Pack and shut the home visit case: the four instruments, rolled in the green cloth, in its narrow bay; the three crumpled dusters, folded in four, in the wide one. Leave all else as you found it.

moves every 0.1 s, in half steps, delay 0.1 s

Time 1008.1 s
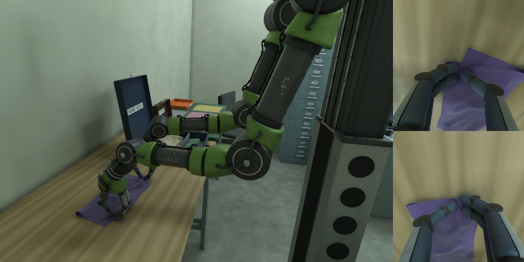C518 R449630485501600498599499484005t500488645i512510646m488510647e551558489 L440630421502600502401501511004t500511645i512490647m488490647e536559389

Rt500504500i500496500m500495500 Lt500496501i500505500m500505500
R503504501t500505500i500496500m500495500 L504506499t500496501i500505500m500505500
Rt500505500i500495500m500494500 Lt500496500i500505500m500505500
R503504501t500504500i500495500m500494500 L506506498t500499500i500506500m500505500
Rt500501499i500494499m500494499 Lt500493497i500506498m500505498
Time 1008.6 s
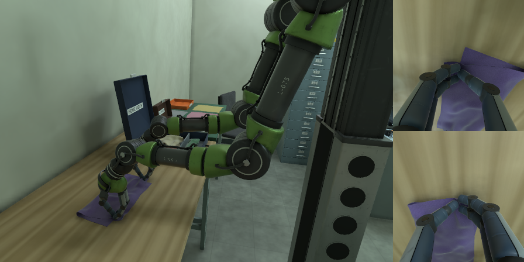C518 R449630485501600498599499484000t500491647i512507647m488505648e551558489 L439629421501600502401501511000t500507646i512496647m488496647e536559390

R502504499i500493499m500498499 Lt500481490i500514492m500514492
R502504499t500510496i500494497m500493497 L504504499t500471482i500522487m500522487
Rt500522490i500486493m500485492 Lt500471481i500523486m500523486
Rt500531481i500479487m500477486 L502502499
Rt500532479i500476486m500474485 Lt500478484m500520488
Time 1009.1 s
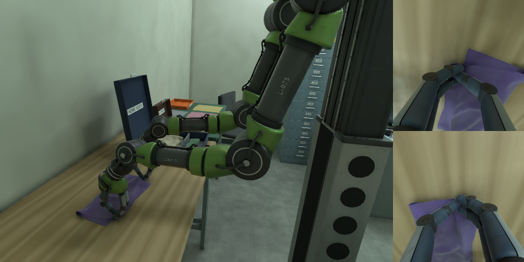C518 R449630485501600498599499484000t500492646i512504647m488504647e551558489 L440630421502600502401502511000t500499642i512501645m488501645e536559389

Rm500475485 L502502499i500519488m500519488
hold
Ri500478487 L502504499t500478485
hold
R503504501 Lm500518489
hold
L502504499
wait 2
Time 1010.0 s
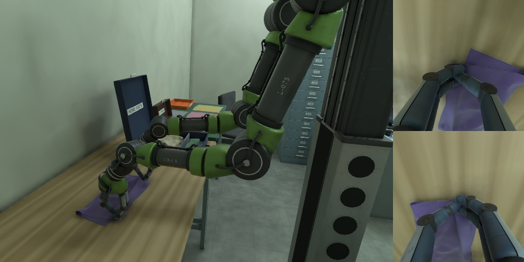C518 R449630485501600498599499484000t500494645i512503646m488503646e551558489 L440630421502600502401502511000t500498642i512502644m488502644e536559389

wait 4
L503506501
hold
L502504499
hold
hold
R504504499
hold
hold
hold
R503502501 L502502499
R503500501 L502500499
R503494501 L502494499
R502488499 L503488501
R502480499 L503480501
R502474499 L503474501
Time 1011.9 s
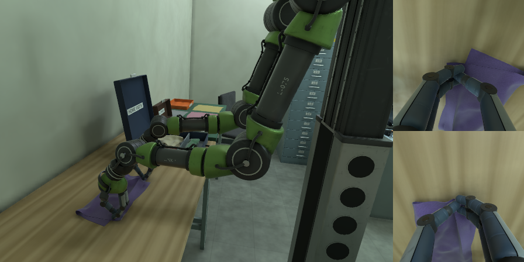C518 R449629485501600498599499484000t500494645i512503646m488503646e551558489 L440630421502600502401502511000t500498642i512502644m488502644e536559389

R504474499 L502474499
R502476499 L502476499
R502482499 L502482499
R500486500 L502486499
Lt500494497i500504498m500504498
